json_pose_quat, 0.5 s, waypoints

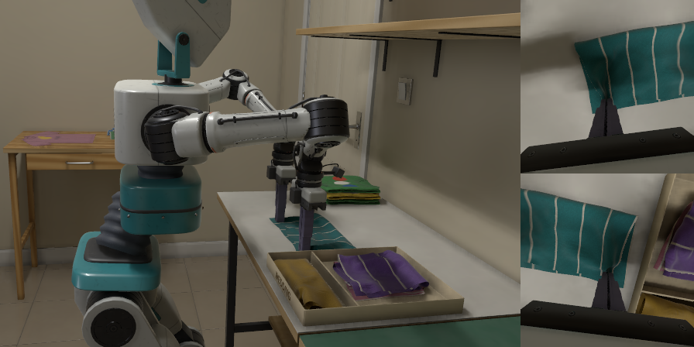R 404 -82 16, 0 0 -100, 6 -100 0, 2. L 403 161 16, -1 -1 -100, 0 -100 1, 2. Base. Camera -19 -1304 513, 23 95 -23, 97 -22 5
{"right": {"position": [0.404, -0.082, 0.016], "rotation": [0.001, -1.000, -0.028, 0.001], "gripper": 0.002}, "left": {"position": [0.403, 0.161, 0.016], "rotation": [0.003, 1.000, 0.001, -0.003], "gripper": 0.002}, "base": [0.000, 0.000, 0.000]}

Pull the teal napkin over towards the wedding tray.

{"right": {"position": [0.404, -0.088, 0.015], "gripper": 0.016}, "left": {"position": [0.403, 0.167, 0.015], "gripper": 0.016}}
